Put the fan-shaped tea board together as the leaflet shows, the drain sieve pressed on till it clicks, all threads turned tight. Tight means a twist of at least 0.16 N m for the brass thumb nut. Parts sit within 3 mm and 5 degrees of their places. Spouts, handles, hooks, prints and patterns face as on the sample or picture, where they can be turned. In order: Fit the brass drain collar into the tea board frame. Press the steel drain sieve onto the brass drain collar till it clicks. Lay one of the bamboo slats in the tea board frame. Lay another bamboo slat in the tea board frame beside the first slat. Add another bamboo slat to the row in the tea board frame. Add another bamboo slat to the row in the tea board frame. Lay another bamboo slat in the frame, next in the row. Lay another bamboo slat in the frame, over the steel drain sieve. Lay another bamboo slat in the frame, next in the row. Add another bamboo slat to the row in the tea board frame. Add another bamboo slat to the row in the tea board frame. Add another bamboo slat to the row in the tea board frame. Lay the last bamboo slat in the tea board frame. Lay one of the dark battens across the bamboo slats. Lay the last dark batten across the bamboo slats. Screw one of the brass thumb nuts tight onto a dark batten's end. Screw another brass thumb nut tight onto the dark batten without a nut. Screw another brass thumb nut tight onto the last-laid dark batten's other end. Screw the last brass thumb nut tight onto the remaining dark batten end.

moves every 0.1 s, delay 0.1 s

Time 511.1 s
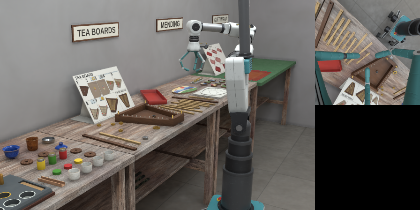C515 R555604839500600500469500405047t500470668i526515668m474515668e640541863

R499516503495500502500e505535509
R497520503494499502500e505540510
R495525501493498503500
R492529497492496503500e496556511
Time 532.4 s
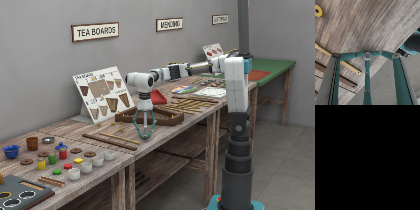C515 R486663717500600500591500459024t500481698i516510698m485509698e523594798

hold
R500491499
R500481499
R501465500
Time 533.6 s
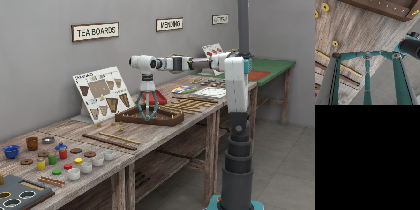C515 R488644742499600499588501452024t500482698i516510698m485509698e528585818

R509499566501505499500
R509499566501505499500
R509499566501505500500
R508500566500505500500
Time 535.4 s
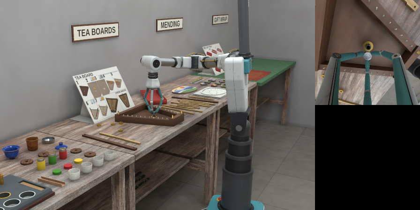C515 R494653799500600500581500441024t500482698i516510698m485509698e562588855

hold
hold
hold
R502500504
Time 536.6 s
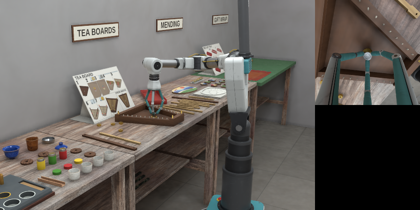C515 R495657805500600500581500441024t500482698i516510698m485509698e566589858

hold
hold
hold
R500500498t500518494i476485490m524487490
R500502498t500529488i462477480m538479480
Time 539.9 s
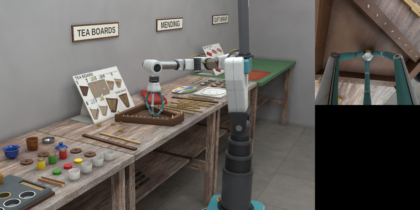C515 R495660805500600500581500441029t500480697i517514699m482509698e566591858

R501492499
R501490498
R501489498t500501500
Rt500499501i501500500m498502501
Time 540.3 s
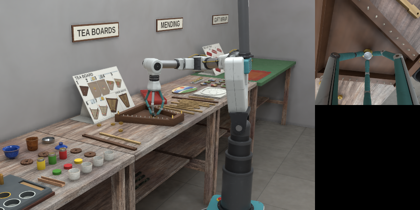C515 R495657805499600500581500441028t500481697i518514699m482509697e566590858

R500495499t500496502i503499501m496503502
Rt500495502
Ri503500501
Rt500498501m499501500
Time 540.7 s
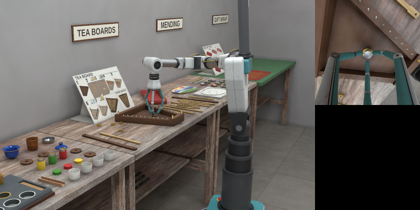C515 R495656805499600500581500441035t500476699i521513699m479512699e566589858

Ri501500500
Rt500505500i495496500m505497500
Rt500511500i490494500m510494500
R501498499t500512500i489494500m510494500
Rt500504499i494496498m505497498
Rt500516494i480488491m520489492
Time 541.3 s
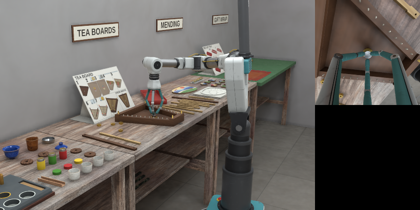C515 R495656805499600500581500441016t500486700i513508700m487507699e566589858

Rt500502500i498498500m502499500
Rt500510497i488493496m511494496
Rt500496502i505503503m495503503
Rt500496502
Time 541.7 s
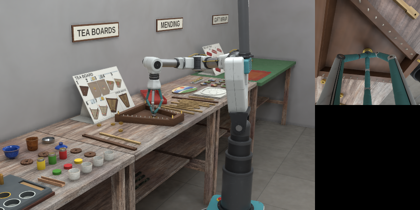C515 R495656805499600500581500441000t500493697i505502697m495503697e566589858

hold
hold
R501501498
R501503498
R501505498
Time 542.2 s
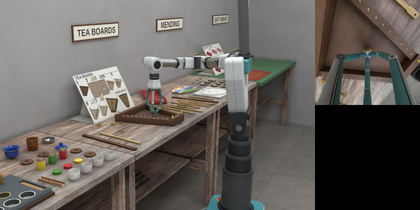C515 R495656805499600500581500441009t500489700i510505699m490505699e566589858

R500505499
R500505499
R500506499i500501500
R500508499
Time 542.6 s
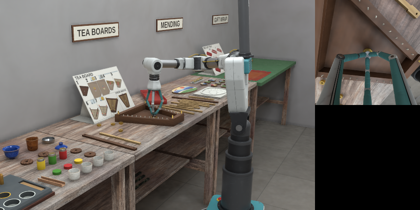C515 R495657805499600500581500441009t500489699i510505699m490506699e566590858

R500510499t500499500
hold
Ri500501501
Rt500502500i497499500m503498500
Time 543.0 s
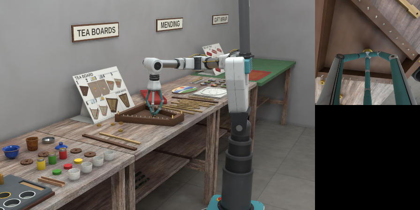C515 R495657805499600500581501441009t500489699i510505698m490506699e566590858

Rt500507498i491495497m510494497
Rt500513495i484491493m516490493
Rt500512495i484491493m517490493
Rt500508498i491495496m510494496
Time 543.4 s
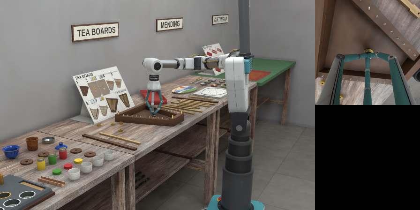C515 R494658805499600500581501441000t500494696i504502696m496502696e566590858

R503509498
R503510498t500508498i490495496
R503511498
R503512498i491495497
hold
Ri490495497
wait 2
R502513499
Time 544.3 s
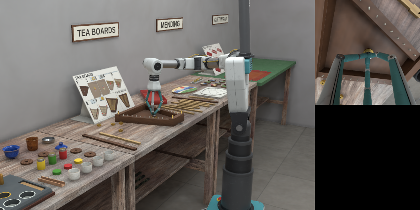C515 R494658805498600500581502441000t500494696i504502696m496503696e566590858

R502514499
R502516499
R503517498
hold
hold
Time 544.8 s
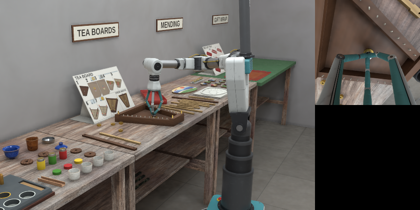C515 R494658805498600500581502441000t500494696i504502696m496503696e566590858

R502513499i490495496m510494496
R503508499t500502500i496499499m504498499
R503504499t500490502i508506502m492505502
R503500498t500482503i517510503m483510503
R502495499t500480504i518512504m481511504
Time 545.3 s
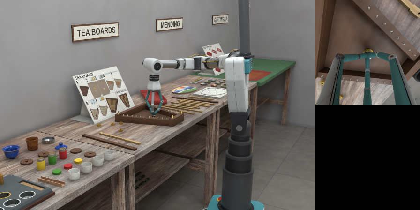C515 R495658804499600500581501441001t500492696i506503696m494503696e566590858

R501492499t500480504i518511504m482511504e501493502
R501492499t500495501i512508503m492505502
Rt500501500i501501500m499500500
Ri497498499m503498499
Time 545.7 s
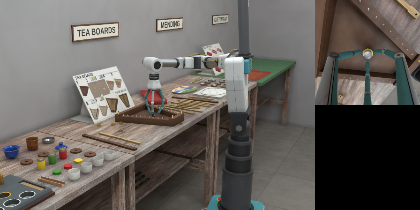C515 R495656805499600500581500441046t500471700i526515700m475515700e566589858

Rt500502499
hold
R501500498
R501501499
R501503499
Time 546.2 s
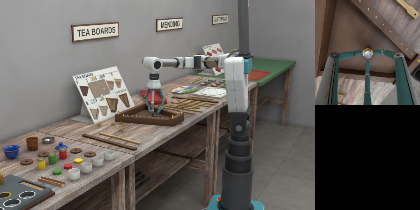C515 R495656805499600500581500441039t500474699i523513699m478513699e566588858

R500505499
R500507499
R500508498
R501507499
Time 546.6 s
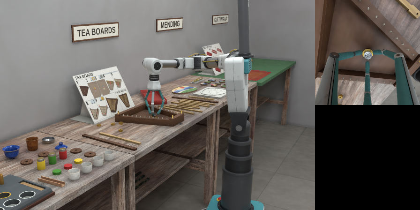C515 R495658805499600500581500441039t500474699i523513699m478513699e566589858

hold
R501502499
hold
hold
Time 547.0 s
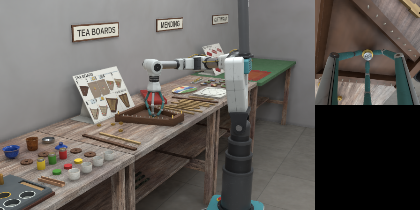C515 R495659805499600500581500441039t500474699i523513699m478513699e566590858

hold
Rt500502500i498499500m502499500
Rt500504500i496498500m504498500
Ri496498500
Rt500504500i496498500m504498500
Rt500504500i496498500m504498500
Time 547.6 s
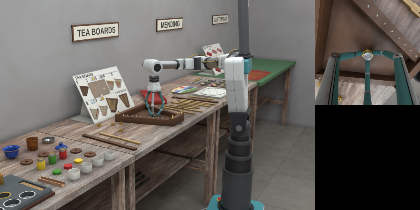C515 R495659805499600500581500441032t500478699i519511699m481511699e566590858

Rt500504500i496498500
Rt500502499i495497498m504497498
Rt500507497i489493496m511494496
Rt500512495i483490493m517490493
Rt500512496
Ri482490494m517491494
hold
Ri481490493m518490494
Rt500512497
Rm519490493
Ri480490492
Rt500513496
R501498499
R501497499
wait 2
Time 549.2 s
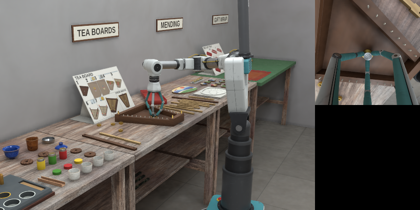C515 R495659805499600500581500441025t500482698i517510699m484509699e566590858

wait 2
Rt500506498i490495497m510495497
Rt500499500i500500501m500500501
Ri501500500m499500500
Rt500499500i501501500m499501500
Rt500498500i501501499m499501499
Rt500498500i502501499m498501499
Rt500497500i503501500m498501500
Rt500497500i503501500m497502500
Rt500497501
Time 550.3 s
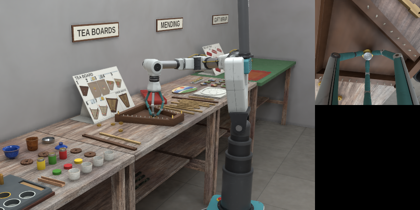C515 R495659805499600500581500441032t500478698i520511699m481511699e566590858

Rt500498501i501501500m498501500
Rt500498501
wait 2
R500491499t500505500i497498501m503498501
R502482500500498500500
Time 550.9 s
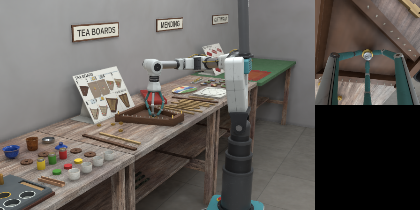C515 R495659805500600500581500441038t500474700i522512699m478512699e566590858

R507470506500490500500t500505500i496498500m504498500
R514464515500480500500t500504499i495497499m505497499
R522467526500471500500t500509497i489494496m511494496
R529475535500466500500t500499500i499500500m501500500
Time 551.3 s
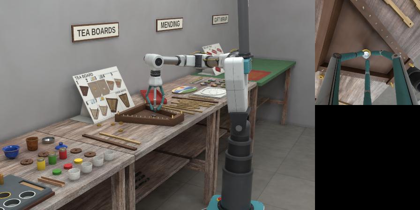C515 R497650808499600500588501453024t500482699i516509699m484509699e568586860

R533484540500463500500i503502501m497502501
R535490542500462500500t500495502
R536494543500462500500
R537497543501462500500
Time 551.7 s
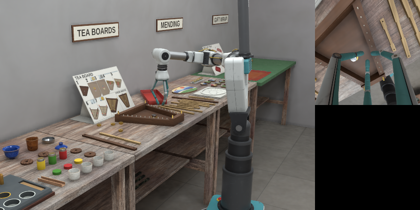C515 R509645823499600499600501499026t500480700i517510699m484510699e587582868

R537498544501462500500
R537498543501462499500
R536499543500462499500
R536500543500462500500
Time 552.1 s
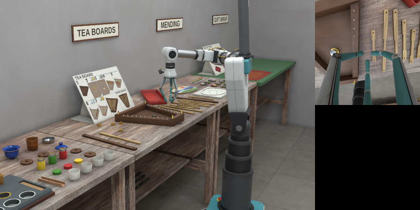C515 R520644837499600500593501537026t500480700i517510699m483510699e600581871

R536502543500462500500
R536504543501463500500
R534511540501464500500
R530517537501468500500
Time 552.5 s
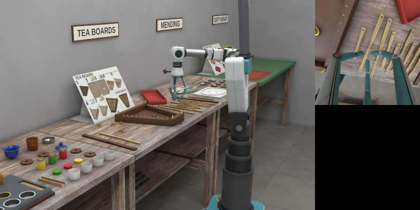C515 R532646852499600500569501572026t500480700i517510699m483510699e617578872

R523523527500477500500
R515526517
R508523508
R503517503
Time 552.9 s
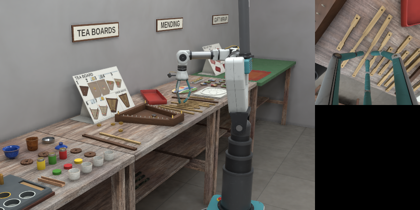C515 R539654861500600499549501587026t500480700i517510699m483510699e627577871

R502510500501500500500
hold
hold
hold
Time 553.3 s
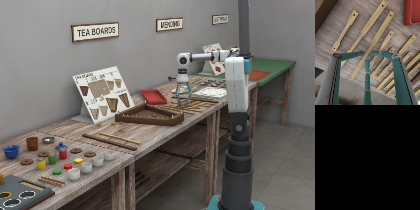C515 R539658862500600500549500587026t500480700i517510699m483510699e628578871

hold
R500503499
R500507499
R500511499
R500511499
